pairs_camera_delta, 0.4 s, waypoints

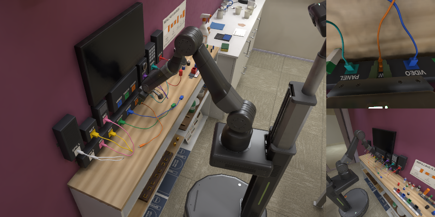R -138 -42 1606, -40 54 74, -42 61 -68, 11. Base. Camera 1113, 0 -74 -67

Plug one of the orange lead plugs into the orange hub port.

position x=-18 y=-6 z=+6 rotation rx=+0.2 ry=-0.2 rz=+0.2 grip=-11 | base forward=+0 left=+0 turn_left=+0.0
